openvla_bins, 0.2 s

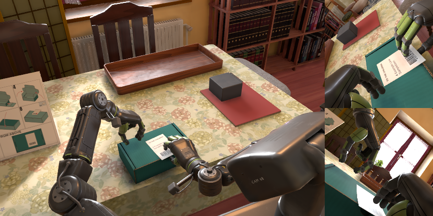R 26 157 1005, -30 21 93, -36 -93 10, 25, tips 15 27 124, 21 68 125, 4 67 125, -12 68 122, -28 70 109. L -105 110 1027, 5 81 58, -81 37 -45, 30, tips 15 -24 124, 24 -69 125, 6 -69 126, -10 -40 66, -21 -39 59. Base. Camera 1544, -5 -81 -58

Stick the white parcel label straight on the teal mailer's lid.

127 129 126 126 113 118 69 128 128 128 128 128 128 128 128 128 128 128 128 128 128 128 128 141 134 128 124 125 82 128 128 128 128 128 128 128 128 128 128 128 128 128 128 128 128 128 128
